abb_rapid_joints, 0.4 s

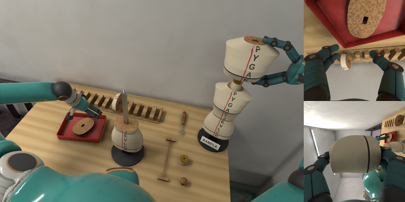R joints 74 63 -1 64 142 -91 132, 505 -275 509, 4 100 1, 3 1 -100, 105, tips 0 -66 145, 12 56 146, -12 56 146. L joints 72 94 -67 123 -105 54 134, 472 326 94, 44 -10 -89, 18 98 -2, 74, tips 0 47 145, 12 -45 147, -12 -45 147. Torso joints 468. Base. Camera -83 -126 834, 69 19 -70, 31 -95 5
T_ROB_R: MoveAbsJ [74.0,62.7,-1.5,63.8,141.7,-91.2,132.1], vmax, fine, tool0;
T_ROB_R: g_MoveTo 104.9;
T_ROB_R: Set_thumb [0.0,-65.8,145.2];
T_ROB_R: Set_index [11.5,56.1,146.4];
T_ROB_R: Set_middle [-11.5,56.1,146.3];
T_ROB_L: MoveAbsJ [71.7,94.3,-67.5,123.0,-105.3,54.1,134.2], vmax, fine, tool0;
T_ROB_L: g_MoveTo 74.3;
T_ROB_L: Set_thumb [0.0,46.6,145.4];
T_ROB_L: Set_index [11.5,-44.7,146.6];
T_ROB_L: Set_middle [-11.5,-44.9,146.6];
Set_torso [467.6];
Set_base [0.0,0.0,0.0];

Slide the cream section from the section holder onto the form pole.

T_ROB_R: MoveAbsJ [73.9,62.7,-1.4,63.8,141.8,-91.1,132.1], vmax, fine, tool0;
T_ROB_R: g_MoveTo 90.1;
T_ROB_R: Set_thumb [0.0,-51.4,147.3];
T_ROB_R: Set_index [11.5,42.2,147.7];
T_ROB_R: Set_middle [-11.5,41.5,147.2];
T_ROB_L: MoveAbsJ [85.6,74.7,-68.7,100.1,-95.7,74.4,134.0], vmax, fine, tool0;
T_ROB_L: g_MoveTo 75.4;
T_ROB_L: Set_thumb [0.0,46.3,145.4];
T_ROB_L: Set_index [11.5,-46.0,146.6];
T_ROB_L: Set_middle [-11.5,-46.1,146.6];
